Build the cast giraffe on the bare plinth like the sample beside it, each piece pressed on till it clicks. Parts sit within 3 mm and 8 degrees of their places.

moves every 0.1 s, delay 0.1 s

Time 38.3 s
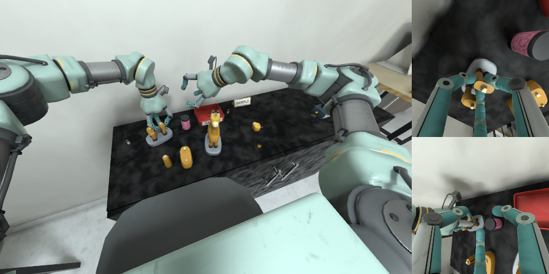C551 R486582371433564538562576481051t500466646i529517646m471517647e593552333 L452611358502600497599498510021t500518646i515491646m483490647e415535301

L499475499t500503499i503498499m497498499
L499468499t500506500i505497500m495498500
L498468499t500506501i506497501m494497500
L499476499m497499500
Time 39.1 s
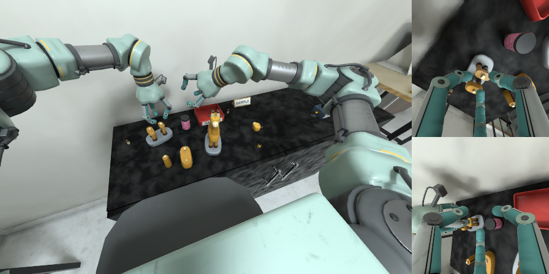C551 R486582371433564538562576481051t500466646i529517646m471517647e593552333 L452600358502600498599498510036t500526647i522487646m477487646e415528299

hold
L500499497500499499500t500505500i504498500m496498500
L506499489502493498500t500513500i511494500m489493500
L512499481505486497500t500521500i518490500m482489500
L518499473508473494500t500521500i518489500m481489500
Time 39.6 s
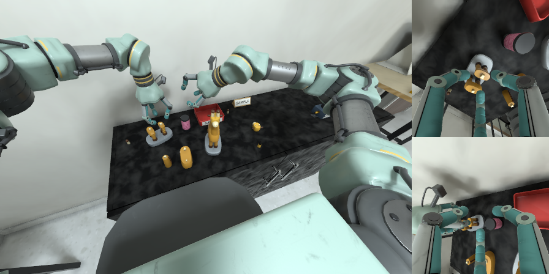C551 R486582371433564538562576481051t500466646i529517646m471517647e593552333 L453600357503600498599497513051t500534647i529483646m472484646e415528299

L520499469511462491500t500514500
L521499467510452488500i507496500m493496500e462508482
L521500468509446485500e462524485
L520500470506440483500e466529487
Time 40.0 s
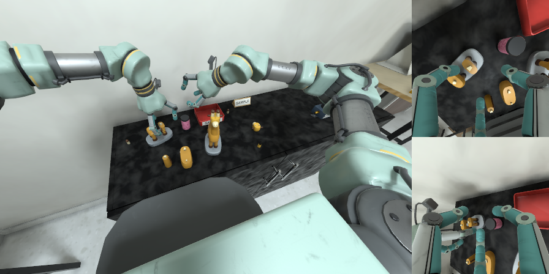C551 R486582371433564538562576481051t500466646i529517646m471517647e593552333 L459600350509599511587487547086t500551647i544474646m456474646e405527295

L520500471502436481500e472532490
L519500472497432480500e482527494
L520500472493431480500
L520500472489430482500
